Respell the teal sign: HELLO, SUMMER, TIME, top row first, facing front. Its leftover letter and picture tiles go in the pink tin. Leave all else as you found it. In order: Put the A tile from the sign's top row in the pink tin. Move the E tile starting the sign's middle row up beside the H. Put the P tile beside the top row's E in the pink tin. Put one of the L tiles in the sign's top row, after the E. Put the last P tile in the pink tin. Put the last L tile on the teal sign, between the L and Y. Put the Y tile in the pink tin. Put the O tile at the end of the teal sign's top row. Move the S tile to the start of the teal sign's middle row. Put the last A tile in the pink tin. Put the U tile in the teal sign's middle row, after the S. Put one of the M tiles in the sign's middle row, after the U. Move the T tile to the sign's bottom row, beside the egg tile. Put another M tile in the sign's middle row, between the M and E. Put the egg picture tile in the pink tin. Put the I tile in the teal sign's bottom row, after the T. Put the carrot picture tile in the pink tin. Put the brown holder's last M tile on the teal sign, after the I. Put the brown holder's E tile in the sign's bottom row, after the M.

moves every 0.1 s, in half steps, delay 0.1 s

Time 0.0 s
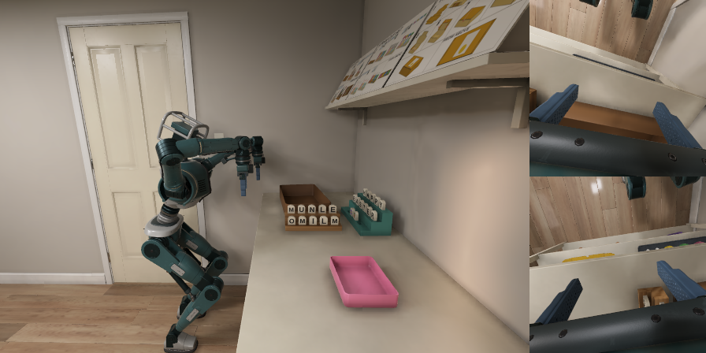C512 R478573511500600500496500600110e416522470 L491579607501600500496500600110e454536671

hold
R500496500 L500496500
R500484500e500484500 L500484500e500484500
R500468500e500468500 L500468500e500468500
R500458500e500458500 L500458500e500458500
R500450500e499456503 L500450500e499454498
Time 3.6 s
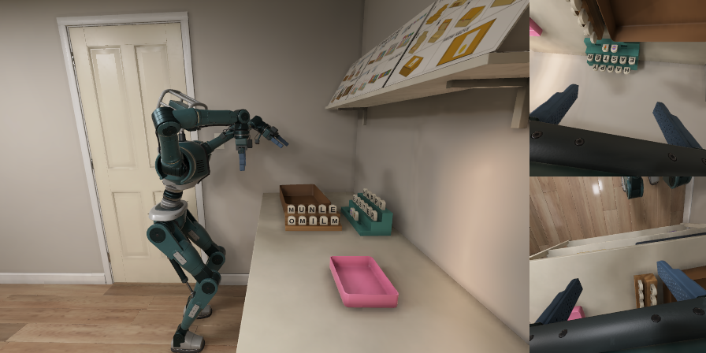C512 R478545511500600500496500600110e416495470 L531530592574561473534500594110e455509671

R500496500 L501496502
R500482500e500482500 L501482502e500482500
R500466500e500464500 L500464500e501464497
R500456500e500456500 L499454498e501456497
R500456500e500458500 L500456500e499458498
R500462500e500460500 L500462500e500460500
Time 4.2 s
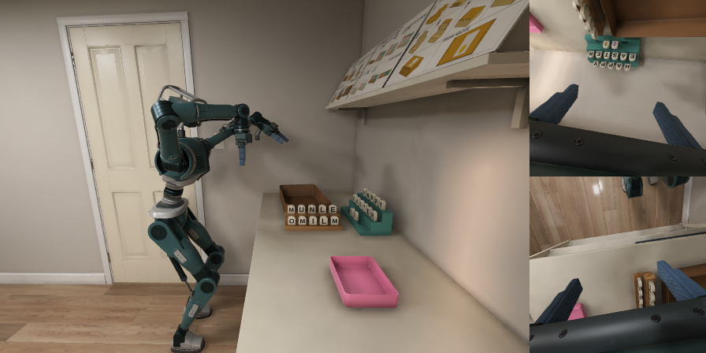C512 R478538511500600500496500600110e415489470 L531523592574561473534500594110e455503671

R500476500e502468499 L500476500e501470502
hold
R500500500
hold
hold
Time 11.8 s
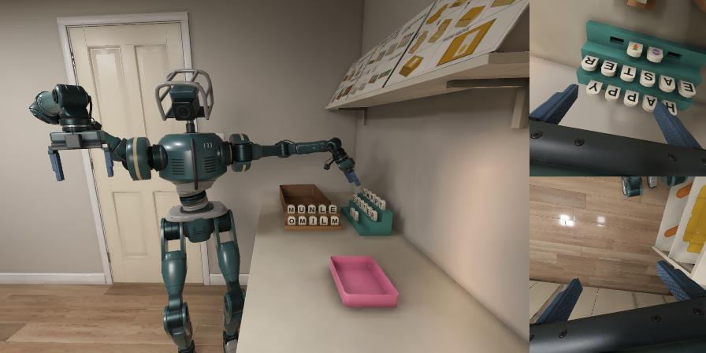C512 R375533416500600500595500532110e318482465 L612574540548587488508509599110e528536593

L496502555512498496500e476498519
L496502538508498498500e484498513
L499500521e490498507
L500500509502498499500e496502502
hold
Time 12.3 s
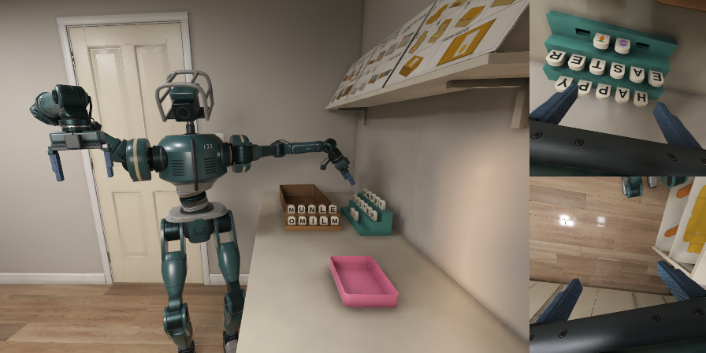C512 R375533416500600500595500532110e319483465 L612575554552586497506500600110e522536598

hold
hold
L517506503500500500460
L534514505500500500460
L539516507500498500460
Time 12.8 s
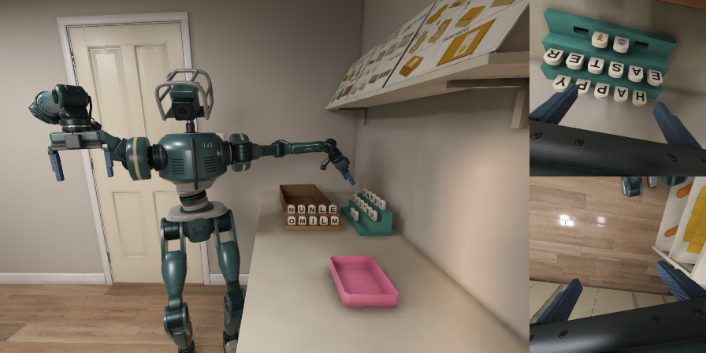C512 R375533416500600500595500532110e318482465 L613575554552585498506499600107e523536597

L539516507500498500460
L538516508500498500460
L538516508500500500461e523508479
L538516508500500500500
L538514508500498500500
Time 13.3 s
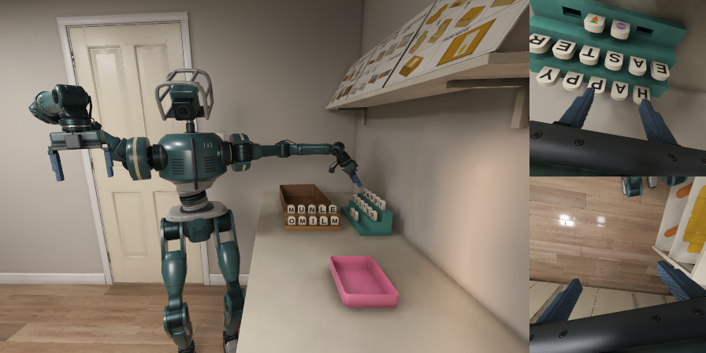C512 R375533416500600500595500532110e318482465 L624580556551586498505499600062e530536591

L538514508
L535514507
L522508504
hold
L500500500
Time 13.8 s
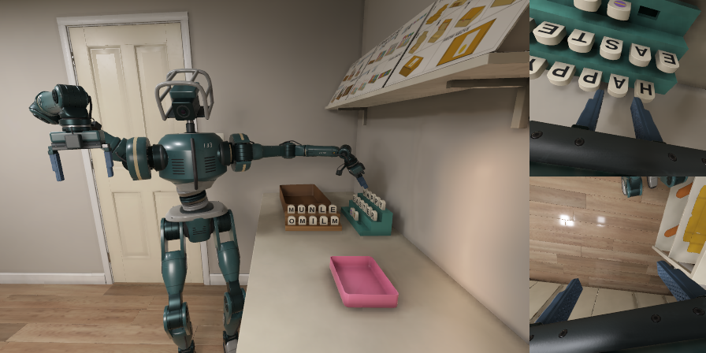C512 R375533416500600500595500532110e318482465 L633584558551586498504500600041e535536585

hold
L500502500
L507512501500498500500
L514522502
L518530500
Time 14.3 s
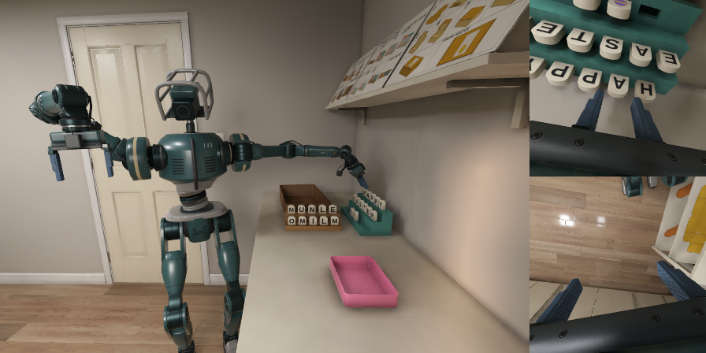C512 R375533416500600500595500532110e318482465 L634585558551586499503499600041e536536585

L520534499498500501500e515510481
L522534500e513512478
L520532499e515510477
L515524499
L509514500
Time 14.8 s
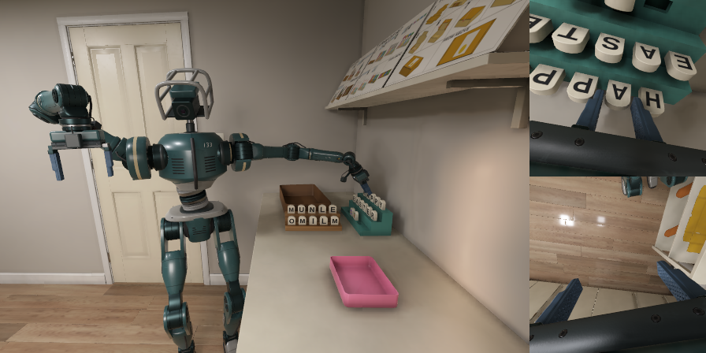C512 R375533416500600499595500532110e318482465 L640594558551586498503501600041e540538579

hold
L500502500500500500484
hold
hold
hold
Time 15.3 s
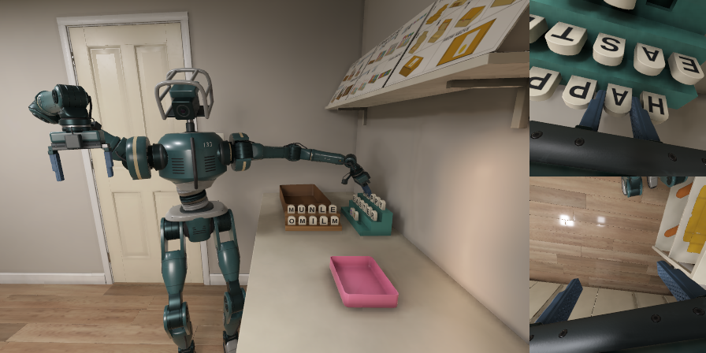C512 R375533416500600500595500532110e318482465 L641596558551586498503500600035e541538577

hold
L500490500
L500480500
L500466500
L497458499
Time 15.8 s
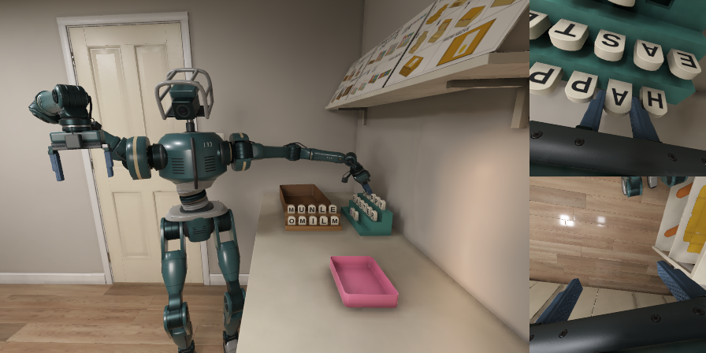C512 R375533416500600500595500532110e318482465 L641593558551586498503500600035e541538578

L479462499
L459470498
L445478483
L437486460500502500500e467506537
L434496435
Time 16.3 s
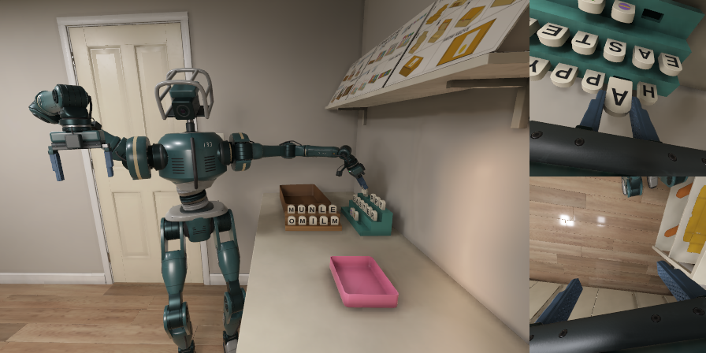C512 R375533416500600500595500532110e318482465 L631584555551586498503500600035e535536585

L437500415
L438506399
L439510387e521498479
L444514383e529504468
L450514382
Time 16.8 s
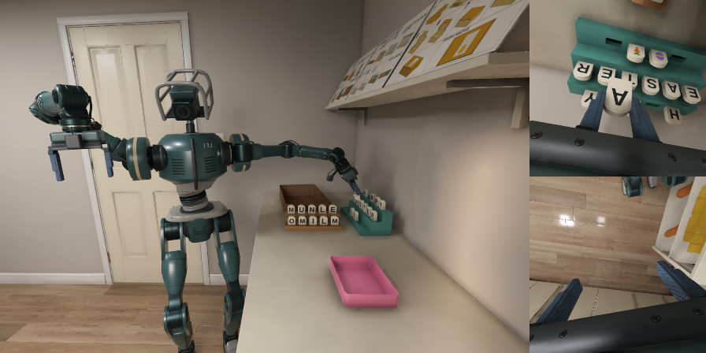C512 R375533416500600500595500532110e318482465 L613585529551586499503500600035e534536587

L452514381
L454516380
L457518378
L459518377
L460518379
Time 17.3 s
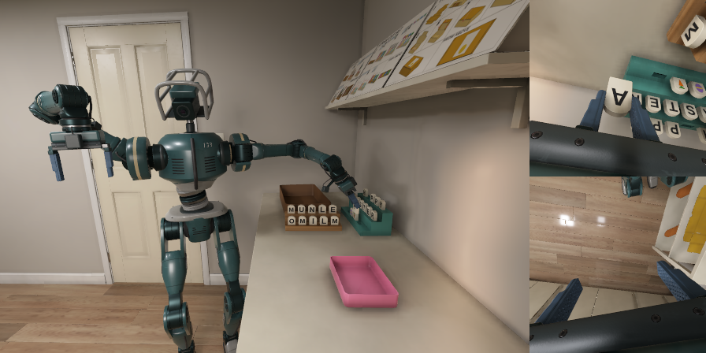C512 R375533416500600500595500532110e318482465 L600589496551586498503500600035e546533569

L461518381
L460518379
L462518378
L463520377e509498384
L463518380498502501500e500496384
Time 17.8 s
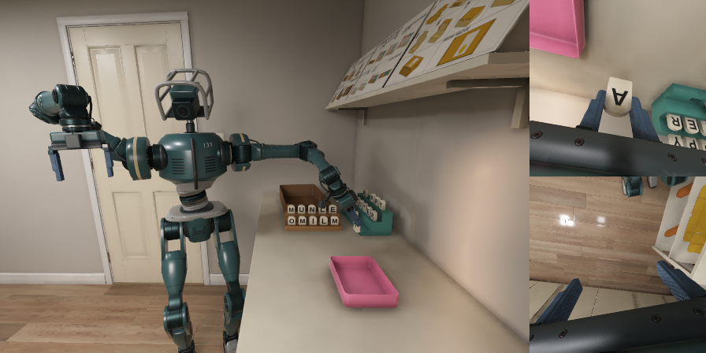C512 R375533416500600500595500532110e318482465 L589594462551586499503499600035e554532539

L465514390
L469514402
L476514420
L481510440
L490504467
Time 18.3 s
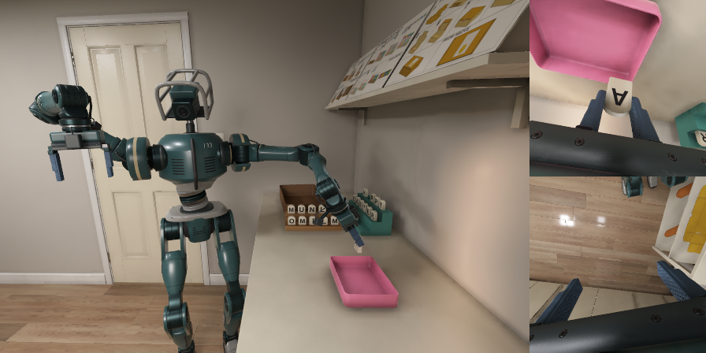C512 R375533416500600500595500532110e318482465 L581598436551586498504500600035e551533511

hold
hold
hold
L517504503
L534512505
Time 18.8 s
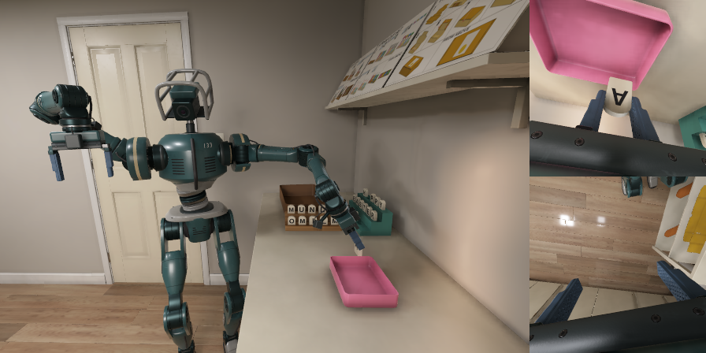C512 R375533416500600500595500532110e318482465 L580599433551586498504500600035e549534507

L539524507
L536536505
L521556501
L505568502
L501560502
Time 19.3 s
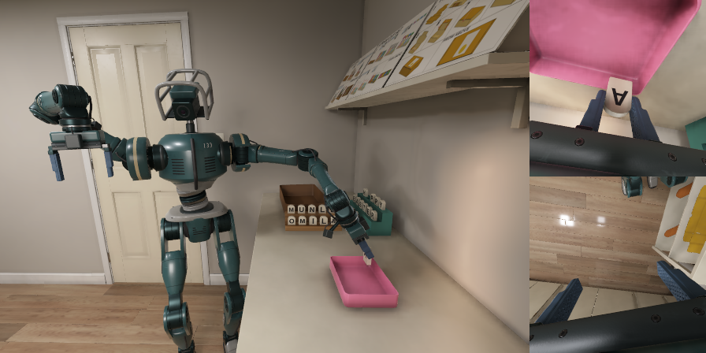C512 R375533416500600500595500532110e318482465 L588610434551586498504500600035e548538506

L500544500
L498528501
L498514501
L500506500
hold
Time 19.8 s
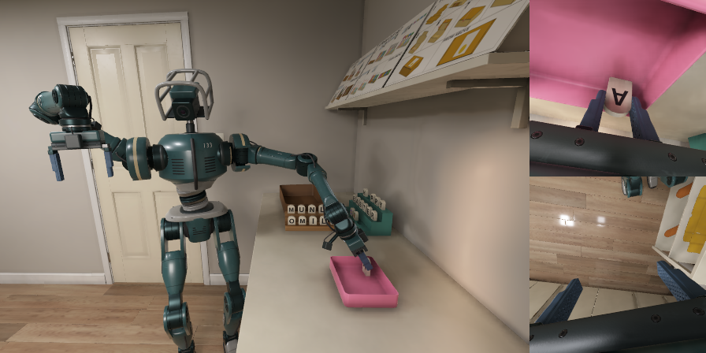C512 R375533416500600500595500532110e318482465 L588618434551586498504500600035e547543503

hold
L500502500
hold
hold
hold
L500500500
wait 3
L500500500500500500510
L500500500500500500506
hold
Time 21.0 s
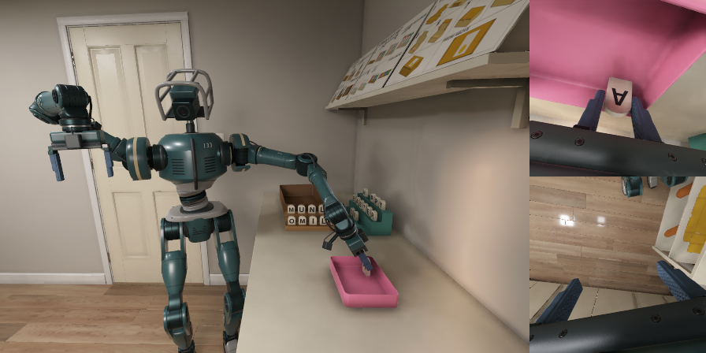C512 R375533416500600500595500532110e318482465 L588618434551586498504500600043e547543503

L497494499
L491486500
L483474502
L477460503
L479454515
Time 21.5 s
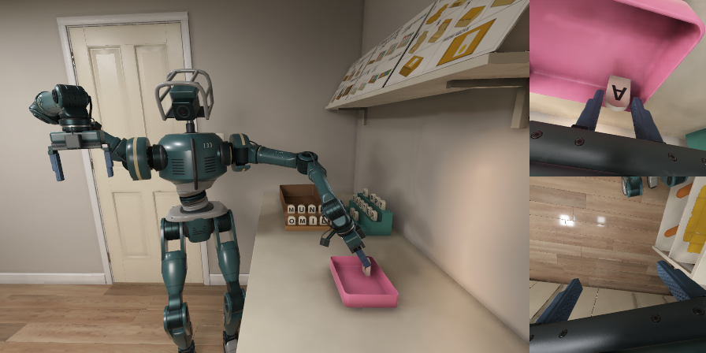C512 R375533416500600500595500532110e318482465 L586614435551586498504500600041e548541505

L487456538
L501462564
L509466585501500502500
L518472603
L526478615
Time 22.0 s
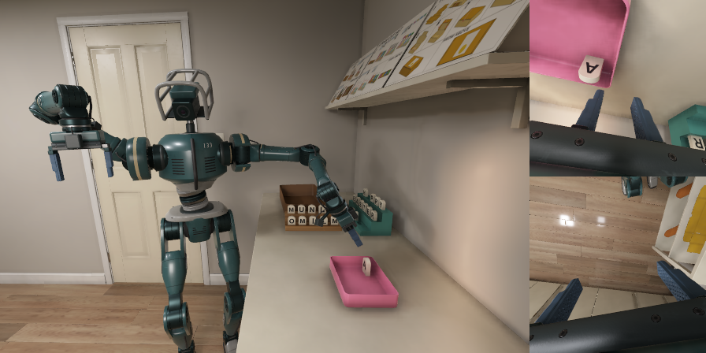C512 R375533416500600500595500532110e318482465 L585603451551586497505500600041e553535521

L531482621501500502500
L534484622
L535488623501498502500
L535492623
L537494623501500502500
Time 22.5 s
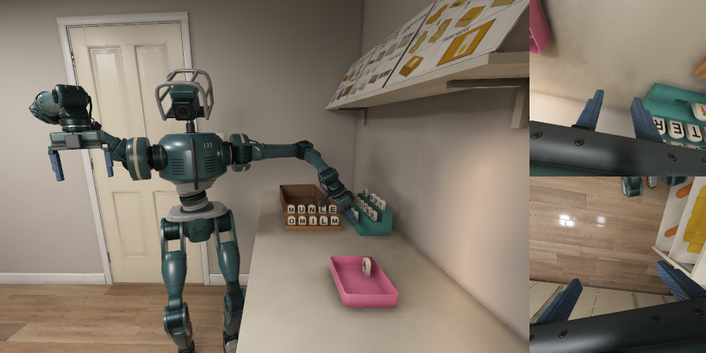C512 R375533416500600500595500532110e318482465 L594598485550587498504500600041e552533554

L537494624501500502500e455500594
L539496623e449504586
L538496622501500502500e451502576
L538498622e453498566
L541498623e454498556
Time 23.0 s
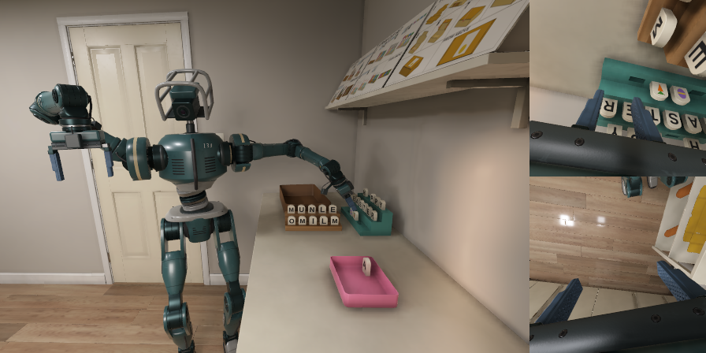C512 R375533416500600500595500532110e318482465 L605597519548587498504500600041e540533579

L541498623501498502500e455498549
L541498623e461498539
L540498621e470504529
L540498621500500500500e472504525
L537500615e483506515
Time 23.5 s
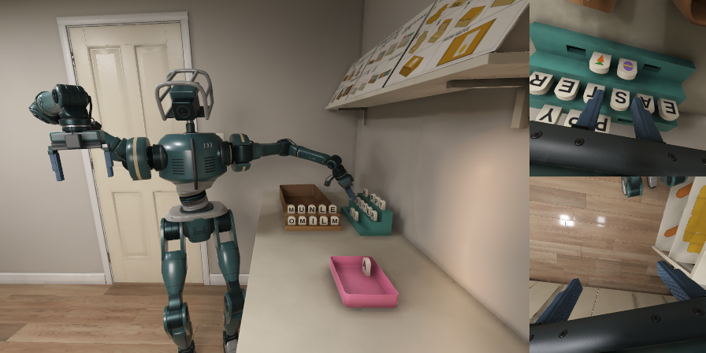C512 R375533416500600500595500532110e318482465 L616597552547588498504500600041e529533592

L535500606501500502500e492510506
L529498586e500508500
L523500569e499510498
L514500542
L504502518
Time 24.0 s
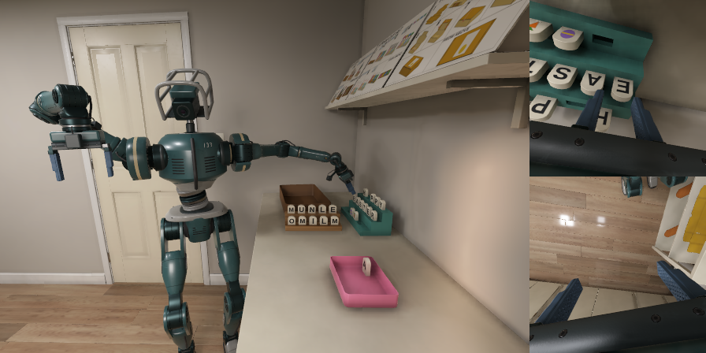C512 R375533416500600500595500532110e318482465 L625597577546589498504501600041e527535594

hold
hold
L502502499
L508514498
L516528496501498497500
L519536497
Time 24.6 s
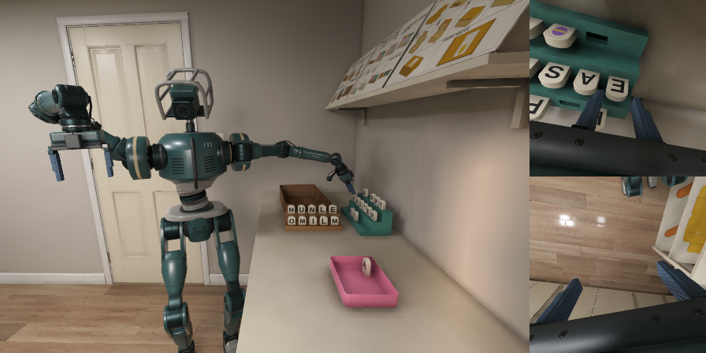C512 R375533416500600500595500532110e318482465 L626599578546589498504500600041e528536593

L518534500500500500500
L513524498
L508514498
L504506500
L501502502
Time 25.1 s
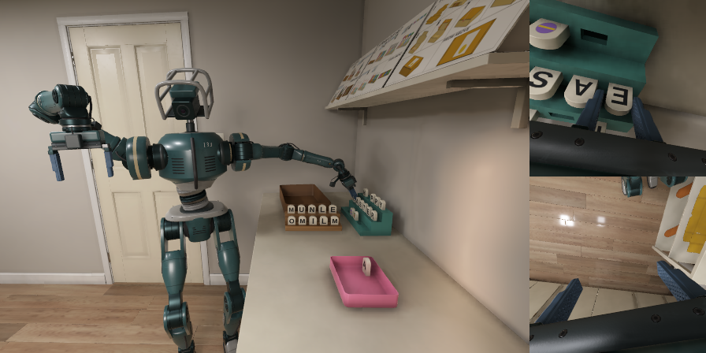C512 R375533416500600500595500532110e318482465 L630606577547588498503500600041e532539588

hold
L500500500500500500484
hold
hold
hold
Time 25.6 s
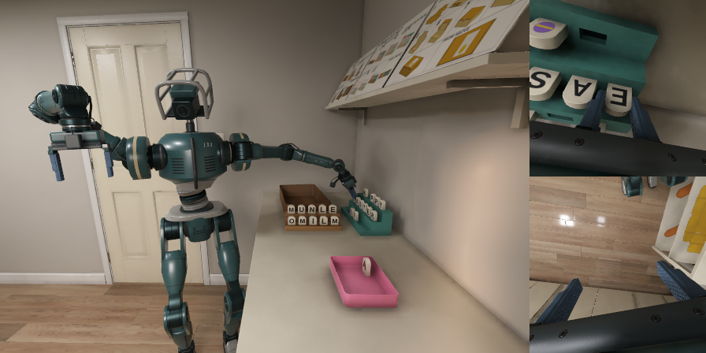C512 R375533416500600500595500532110e318482465 L630607577547588498503500600035e532539588

L500498500
L500490500
L500480500
L499466498
L497456499e496490509
L496444502e492490511
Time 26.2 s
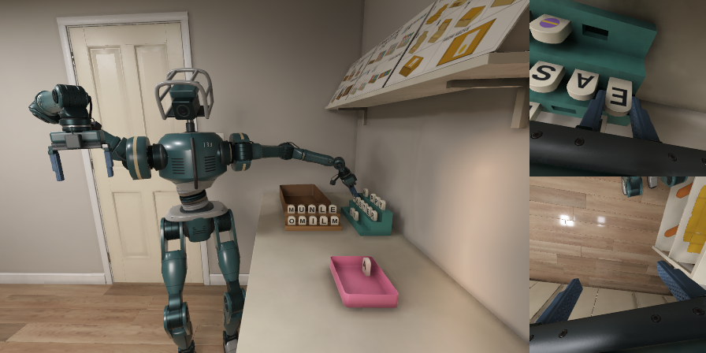C512 R375533416500600500595500532110e318482465 L630602577547588499503500600035e532537589

L496438500
L496444482
L497456459
L505470437
L513486427
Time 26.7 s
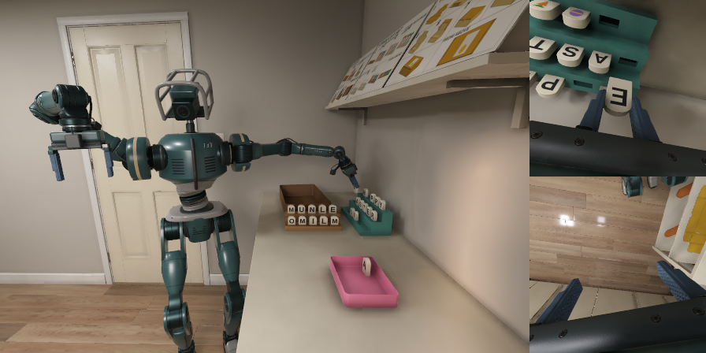C512 R375533416500600500595500532110e318482465 L629587573547588499503500600035e530532591

L526498431e536502464
L537508444e542508454
L547516470e540508451
L547520492
L530522501
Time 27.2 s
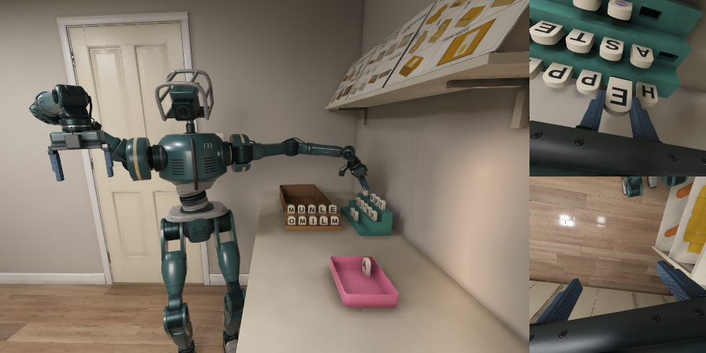C512 R375533416500600500595500532110e319483465 L637587557547588499503500600035e540532580

L510522502
hold
L498504501
hold
hold
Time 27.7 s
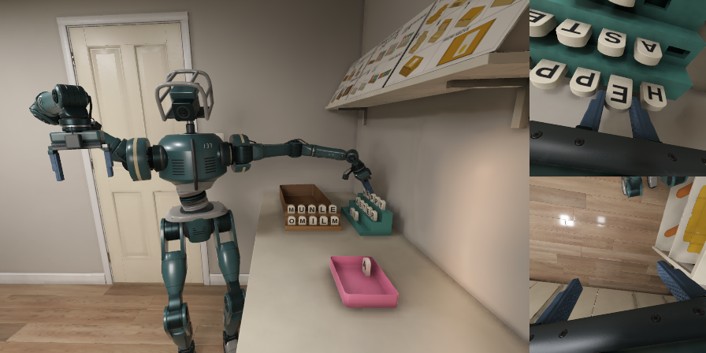C512 R375533416500600500595500532110e319483465 L640591557547588499503500600035e543533576

L501500502
L501498502498500501500
L504496503
L504500503
L502506499
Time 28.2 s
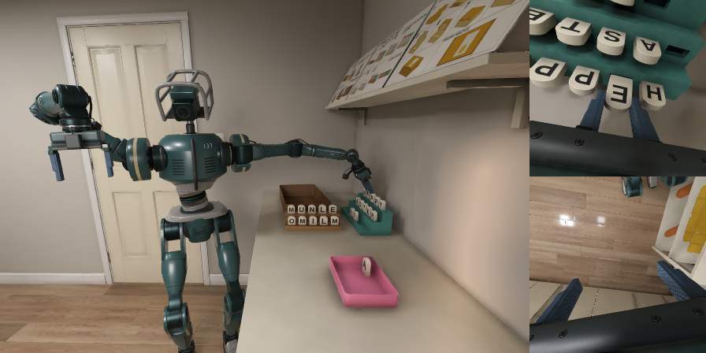C512 R375533416500600500595500532110e319483465 L641591558547588498503501600035e543533576

L500510500
L500510500
L500510500
L500510500
L500508500
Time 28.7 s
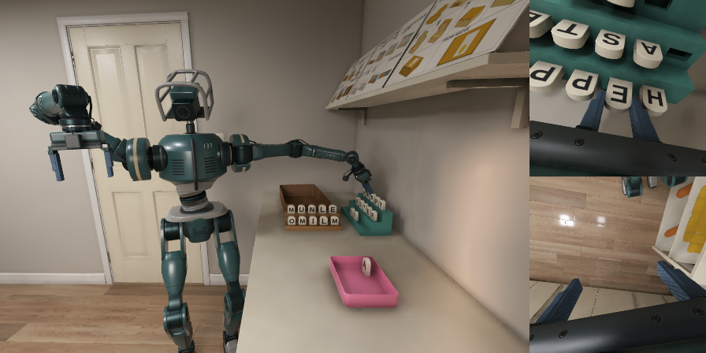C512 R375533416500600500595500532110e319483465 L641593558547588498503501600035e543533575

L500508500
hold
L500502500
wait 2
L500502500500500500510
L500502500500500500506
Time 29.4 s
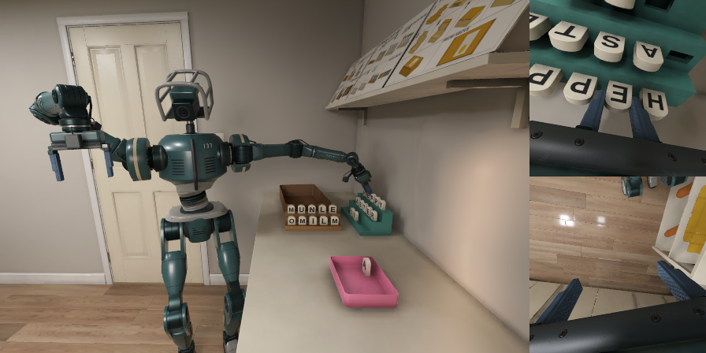C512 R375533416500600500595500532110e319483465 L641595558547588498503501600035e543533575

hold
hold
L497494499
L493484499
L485472501
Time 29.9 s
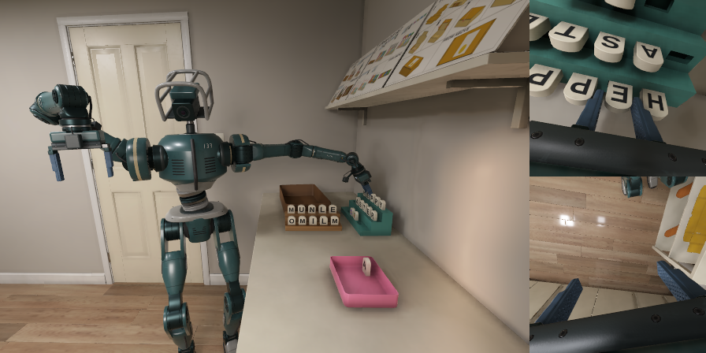C512 R375533416500600500595500532110e319483465 L641594558547588498503501600041e543533575

L479460502
L479460493e483496524
L484472477e493498513
L491486464e502498499
L495500458e508498489
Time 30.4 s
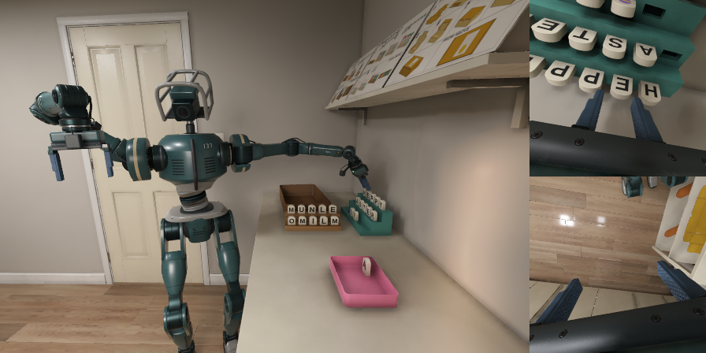C512 R375533416500600500595500532110e319483465 L636585556547588498503501600041e539532581

L498508456e511500486
L503510461e513502485
L503510470
hold
hold
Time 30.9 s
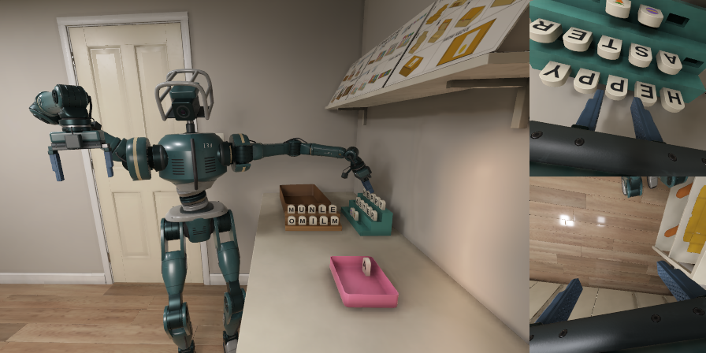C512 R375533416500600500595500532110e318482465 L635587545547588498503501600041e542532577

hold
L509514500501502502500
L515530499
L518536500
L518534500
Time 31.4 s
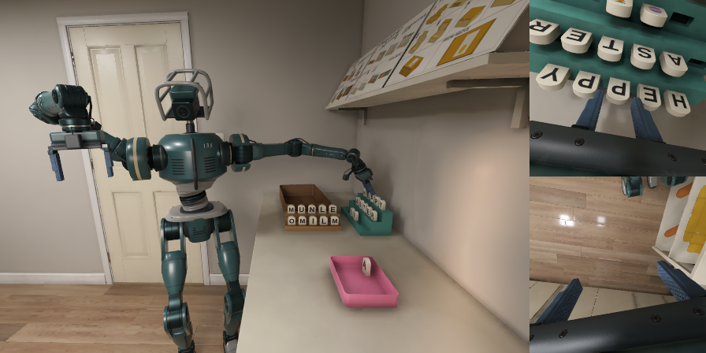C512 R375533416500600500595500532110e318482465 L637590545546589498504500600041e543532575

L513524500
L508512498
L504504500
L500502500502500499484
hold
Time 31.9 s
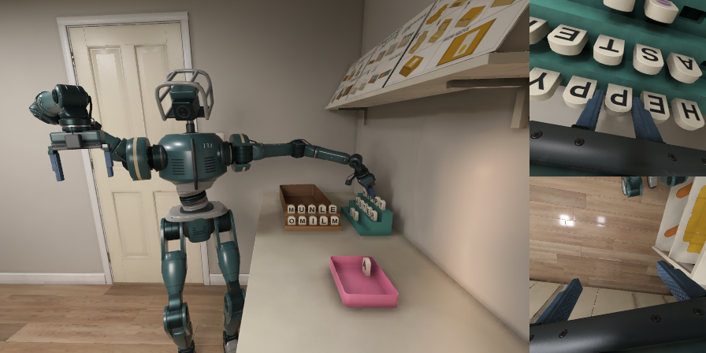C512 R375533416500600500595500532110e318482465 L640596545546589498504500600041e546533570

hold
hold
hold
L500490500
L500480500
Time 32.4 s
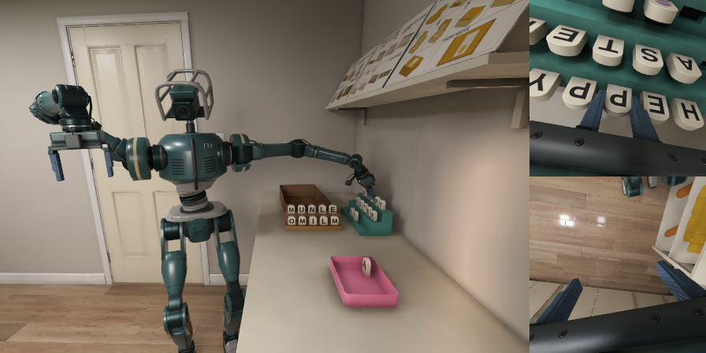C512 R375533416500600500595500532110e318482465 L640596545546589499504500600035e546532571

L500466500
L497458499
L479462502
L457472499
L442482482e470500546
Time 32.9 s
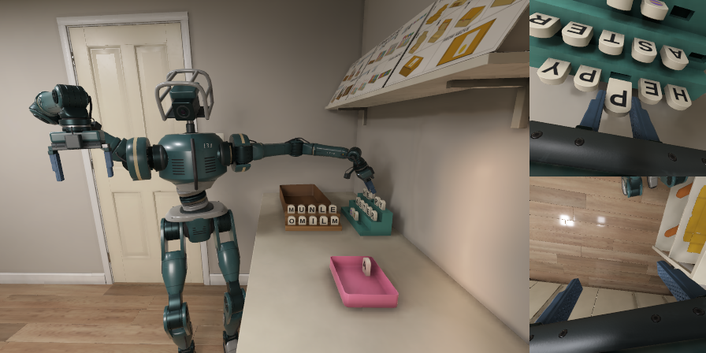C512 R375533416500600500595500532110e318482465 L637586545547588499504499600035e544531574

L435490459498500501500
L434498435
L433506415
L434510399e510502488
L438514390
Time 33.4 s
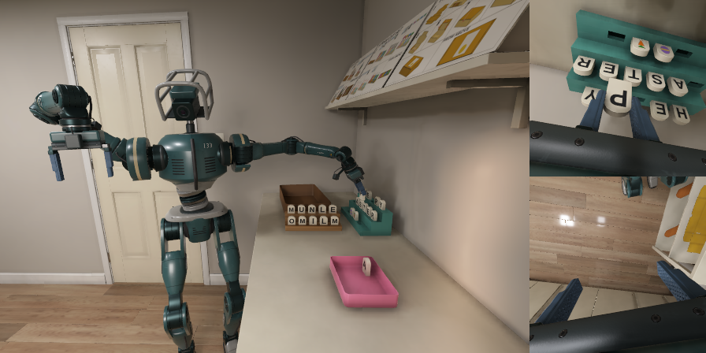C512 R375533416500600500595500532110e319482465 L619585529547588499504500600035e539530581

L443516385
L445518385
L447518381
L452520381
L454522380498502501500
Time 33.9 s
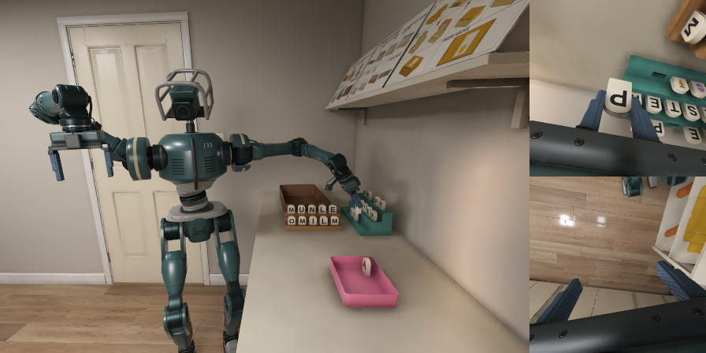C512 R375533416500600500595500532110e318482465 L603589497547588499504500600035e547531568

L456522381
L458522380
L458524380
L459524382e510512390
L462522383e501504386
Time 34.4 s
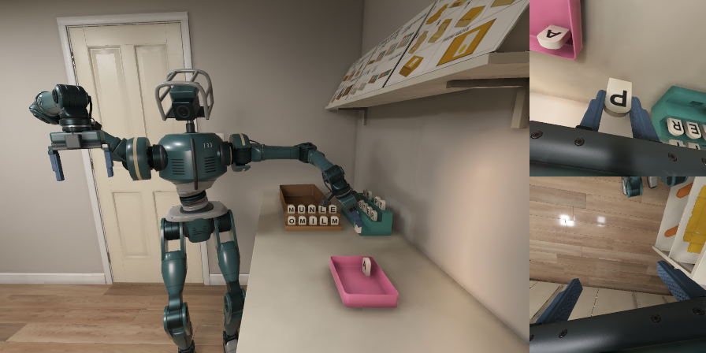C512 R375533416500600500595500532110e318482465 L590596464546589498504500600035e554535541

L465520390e492510390
L468520400
L476520420
L484516441
L491510469
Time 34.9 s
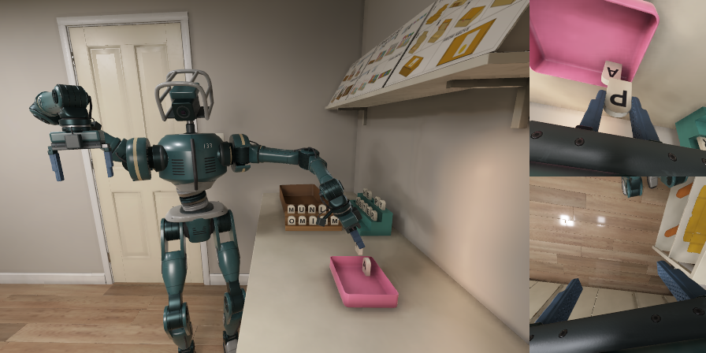C512 R375533416500600500595500532110e319483465 L582601437547588498504500600035e551538513

hold
hold
hold
L503514501
L503530501
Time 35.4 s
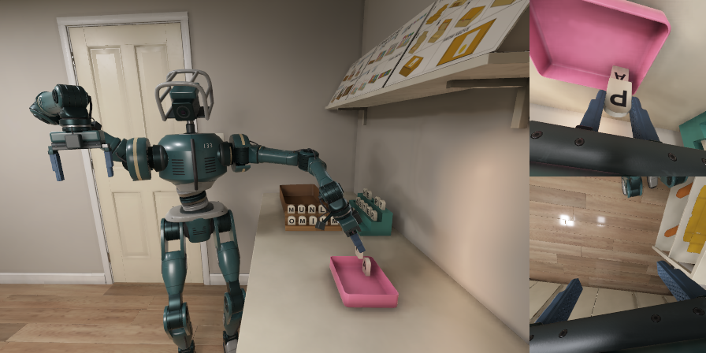C512 R375533416500600500595500532110e319483465 L581602435547588497505501600035e550539509

L503548501
L500558500
L500552500
L498540501
L498528501
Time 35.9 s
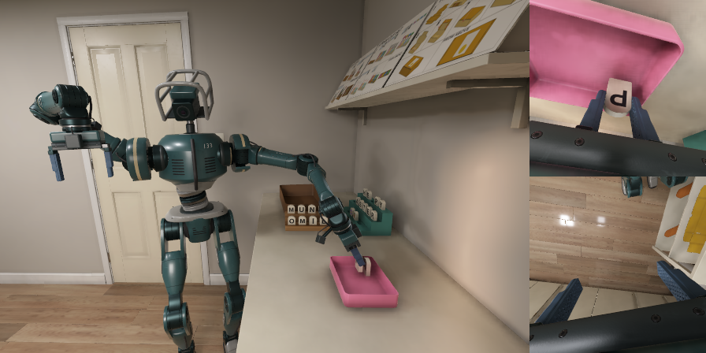C512 R375533416500600500595500532110e319483465 L582615435547588498504500600035e548544507

L500516500
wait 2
L500504500
hold
L500504500501500502510
L500504500501500502506
